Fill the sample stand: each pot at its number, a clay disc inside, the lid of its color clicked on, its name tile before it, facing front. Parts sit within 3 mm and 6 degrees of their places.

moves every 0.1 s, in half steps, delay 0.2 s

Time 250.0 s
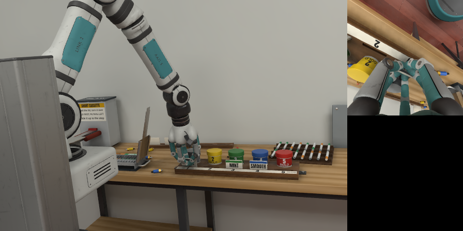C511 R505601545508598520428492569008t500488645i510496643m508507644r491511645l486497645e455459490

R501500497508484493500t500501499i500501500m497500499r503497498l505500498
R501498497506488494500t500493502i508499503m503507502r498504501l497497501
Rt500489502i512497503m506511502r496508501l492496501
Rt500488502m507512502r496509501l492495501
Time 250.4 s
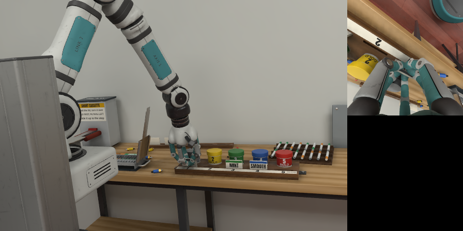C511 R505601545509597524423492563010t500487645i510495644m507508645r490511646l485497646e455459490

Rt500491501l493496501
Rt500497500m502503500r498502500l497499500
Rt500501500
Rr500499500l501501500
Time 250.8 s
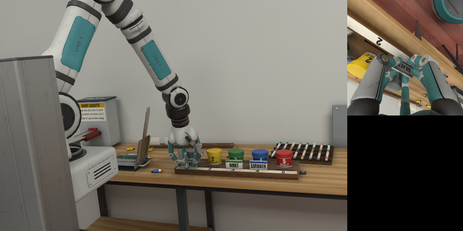C511 R505601546510597524422492562033t500475647i521493646m514519647r486520647l477492647e454458489

R499498498t500499500i503499500m501502500r499502500l498499500
R499494498
R499488498
R499482498
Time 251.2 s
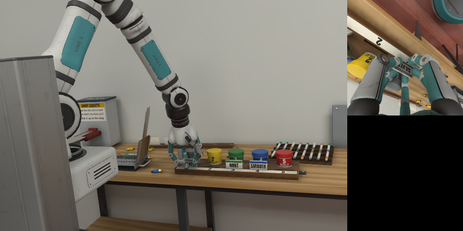C511 R505601546510597524422492562034t500475647i523492646m514520646r486520646l477492646e454458489

R499476498
R499462498500508504500
R499446498501518506500t500498500i502500500m501501500r499501500l498500500
R499426503503532510500t500496500i504499500m502503500r497503500l496499500
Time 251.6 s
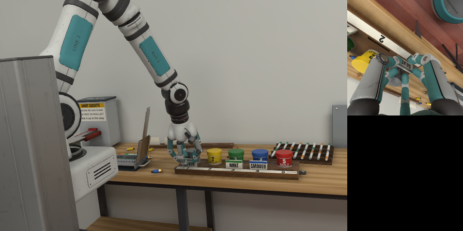C511 R505596546510597524422492563036t500474647i525492646m515521646r485521646l475492646e452457488

R497414511506544513500
R497412525507552515500r498502500
R497418542505554516500
R496436559505556516500
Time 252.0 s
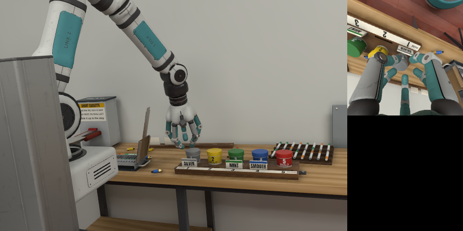C511 R505580547509596525443484581043t500471647i528491646m517523646r483524646l472491646e445453481

R495454573506558517500
R493470584507562519500
R489482589509564518500
R480488590509566518500
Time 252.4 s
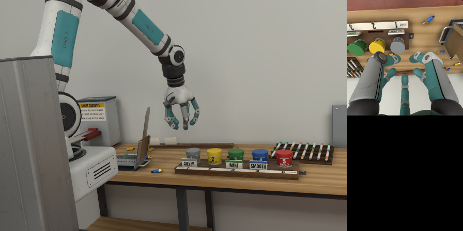C511 R504568561508597525484476596044t500470647i528491646m517524646r482524646l471491646e442452481

R470490586510566520500
R463490581510566520500
R458490577507568519500
R454492575507568519500
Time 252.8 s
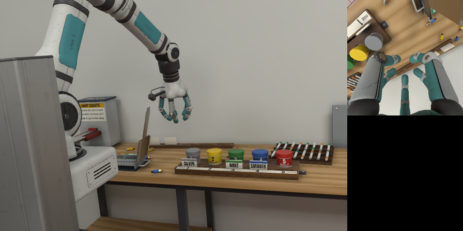C511 R499566581507596527534472590044t500470647i528491646m517524646r482524646l471491646e444455490

R450494572510566520500
R447494570510566520500
R444494569509568518500
R443500572509568518500
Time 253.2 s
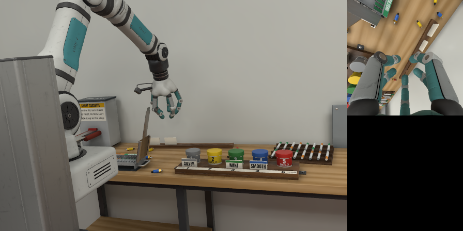C511 R488564598507596529576476560044t500470647i528491646m517524646r482524646l471491646e443458498

R446508573510566520500
R452520571508564521500
R458530570507562519500
R468544566508560516500
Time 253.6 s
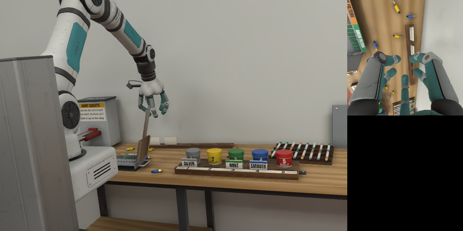C511 R476565614508595530598487515044t500470647i528491646m517524646r482524646l471491646e440462507

R477554563508558516500
R488564557508554516500
R497570549508550514500
R501564537506542510500
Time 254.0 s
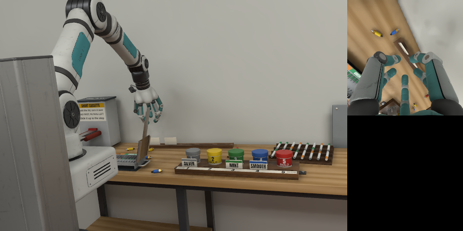C511 R470576629510595530596500470044t500470647i528491646m517524646r482524646l471491646e439472519

R504552526505532509500
R507536515504522507500
R507524508503514505500
R504510502
